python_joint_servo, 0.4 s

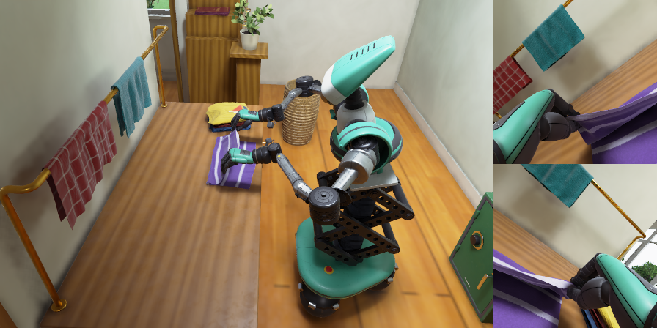R joints 84 61 -80 131 3 -72 84, 589 -154 883, 60 -2 -80, 80 -2 60, 0, tips 16 42 124, 21 52 126, 5 48 126, -13 47 122, -28 49 109. L joints 87 61 -82 129 7 -67 83, 596 150 881, 58 -1 -81, -81 2 -58, 0, tips 13 -49 123, 24 -52 126, 2 -48 126, -12 -47 121, -27 -49 110. Torso joints 136. Base. Camera 450 1288 1737, 4 -81 -59, -100 -7 2
right.servo_j([1.468, 1.057, -1.393, 2.287, 0.058, -1.251, 1.468])
right.gripper.move(0.000)
right.move_thumb(0.016, 0.042, 0.124)
right.move_index(0.021, 0.052, 0.126)
right.move_middle(0.005, 0.048, 0.126)
right.move_ring(-0.013, 0.047, 0.122)
right.move_little(-0.028, 0.049, 0.109)
left.servo_j([1.517, 1.066, -1.426, 2.259, 0.114, -1.172, 1.450])
left.gripper.move(0.000)
left.move_thumb(0.013, -0.049, 0.123)
left.move_index(0.024, -0.052, 0.126)
left.move_middle(0.002, -0.048, 0.126)
left.move_ring(-0.012, -0.047, 0.121)
left.move_little(-0.027, -0.049, 0.110)
torso.move(0.136)
base.move(0.000, 0.000, 0.000)

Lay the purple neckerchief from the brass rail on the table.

right.servo_j([1.355, 1.101, -1.466, 2.377, -0.197, -1.293, 1.584])
right.move_thumb(0.019, 0.070, 0.110)
right.move_index(0.019, 0.033, 0.118)
right.move_middle(0.005, 0.039, 0.121)
right.move_little(-0.028, 0.050, 0.109)
left.servo_j([1.424, 1.122, -1.519, 2.357, -0.158, -1.210, 1.588])
left.move_thumb(0.018, -0.075, 0.110)
left.move_index(0.019, -0.032, 0.117)
left.move_middle(0.005, -0.038, 0.120)
left.move_ring(-0.012, -0.046, 0.121)
